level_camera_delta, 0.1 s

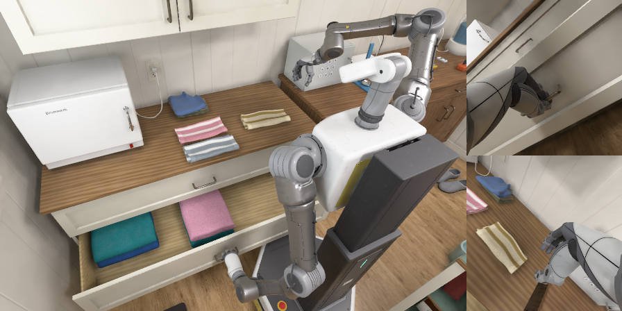R 349 677 1194, 0 100 0, -60 0 80, 49, tips 13 18 134, 25 83 135, 7 83 135, -11 84 131. L 16 1294 596, -24 81 53, 34 59 -73, 0, tips 18 -46 133, 25 -56 136, 7 -50 133, -11 -53 131. Base. Camera 1375, 2 71 71, 100 -3 0

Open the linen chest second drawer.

R501500500500500500499t500500501i500500501 L509499487500500500500t500473487i494524488m499505496r499504498 B500500500
